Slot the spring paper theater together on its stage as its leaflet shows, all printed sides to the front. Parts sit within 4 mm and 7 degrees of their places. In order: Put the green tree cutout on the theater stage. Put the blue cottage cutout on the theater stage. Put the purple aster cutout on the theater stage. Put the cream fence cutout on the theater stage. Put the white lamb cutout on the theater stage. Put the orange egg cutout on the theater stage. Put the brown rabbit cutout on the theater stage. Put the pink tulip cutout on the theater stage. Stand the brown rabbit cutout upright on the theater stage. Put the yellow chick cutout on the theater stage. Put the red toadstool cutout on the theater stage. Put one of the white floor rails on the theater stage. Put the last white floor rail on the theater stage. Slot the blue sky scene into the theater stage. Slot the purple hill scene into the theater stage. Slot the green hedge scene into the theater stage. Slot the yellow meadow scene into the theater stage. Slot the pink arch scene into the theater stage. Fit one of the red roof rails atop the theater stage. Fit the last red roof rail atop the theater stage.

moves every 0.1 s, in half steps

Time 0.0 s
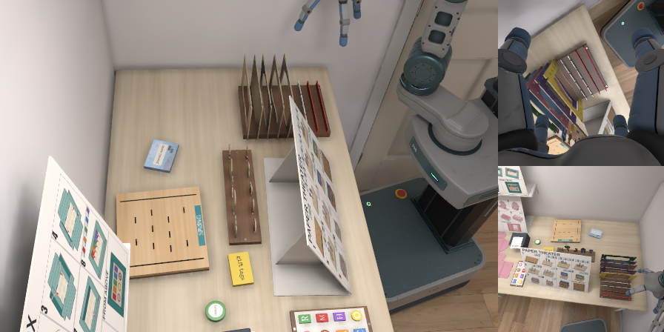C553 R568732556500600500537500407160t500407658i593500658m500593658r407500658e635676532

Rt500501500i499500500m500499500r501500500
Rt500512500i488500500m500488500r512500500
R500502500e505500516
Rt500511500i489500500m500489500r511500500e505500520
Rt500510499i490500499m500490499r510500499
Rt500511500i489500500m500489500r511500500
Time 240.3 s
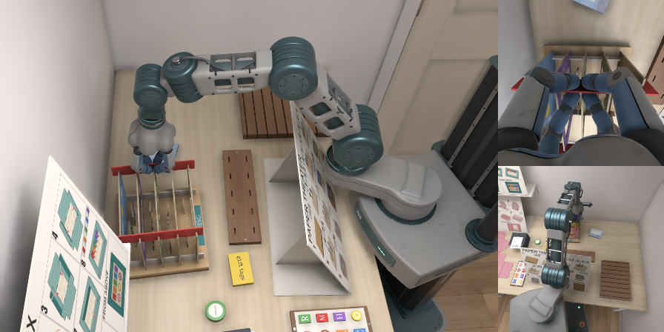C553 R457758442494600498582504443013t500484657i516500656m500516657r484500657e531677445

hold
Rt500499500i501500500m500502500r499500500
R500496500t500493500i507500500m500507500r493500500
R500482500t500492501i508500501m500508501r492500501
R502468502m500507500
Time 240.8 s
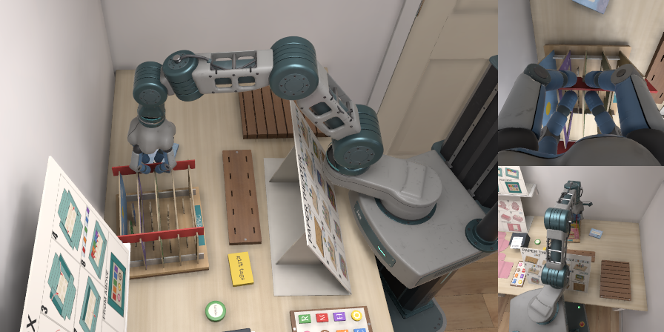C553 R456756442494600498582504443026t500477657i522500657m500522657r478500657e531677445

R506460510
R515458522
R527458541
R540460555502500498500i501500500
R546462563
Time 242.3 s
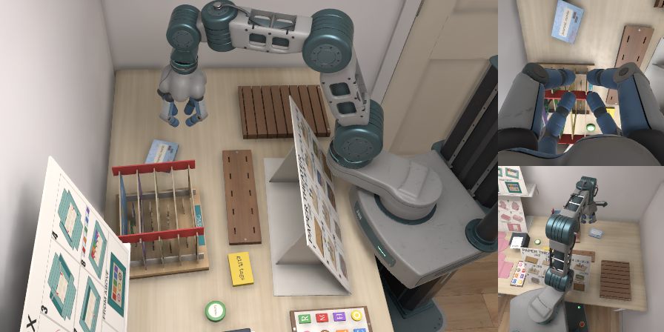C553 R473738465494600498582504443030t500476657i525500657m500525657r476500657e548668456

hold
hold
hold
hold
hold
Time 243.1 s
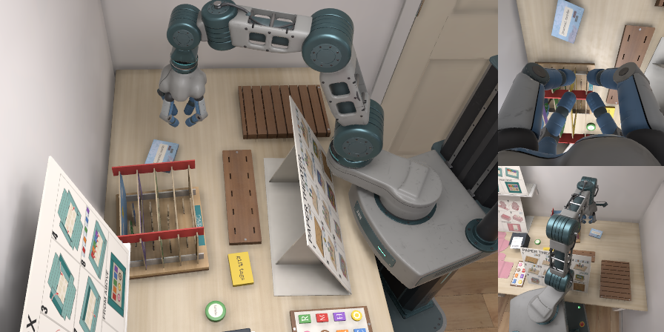C553 R473738465494600498582504443030t500476657i525500657m500525657r476500657e548668456

done
